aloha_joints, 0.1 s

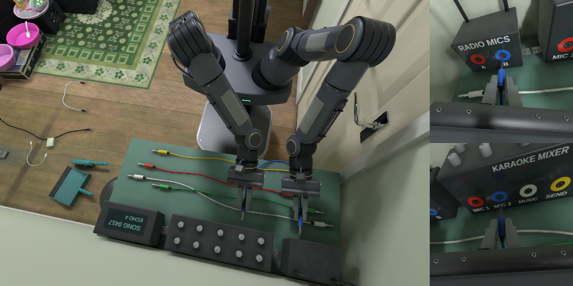R joints -34 64 4 86 67 -38 130, 614 127 60, 80 13 -58, 4 -98 -17, 13. L joints 3 39 -9 112 18 -37 132, 606 307 60, 83 22 -51, 4 -94 -34, 13. Torso joints 486. Base. Camera 752 93 859, -38 -12 -92, -23 97 -4
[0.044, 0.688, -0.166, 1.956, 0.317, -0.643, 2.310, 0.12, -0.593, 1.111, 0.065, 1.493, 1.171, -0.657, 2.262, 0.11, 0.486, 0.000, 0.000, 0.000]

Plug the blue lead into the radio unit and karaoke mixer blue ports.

[0.039, 0.688, -0.169, 1.952, 0.325, -0.635, 2.304, 0.00, -0.591, 1.113, 0.064, 1.488, 1.174, -0.655, 2.257, 0.00, 0.486, 0.000, 0.000, 0.000]
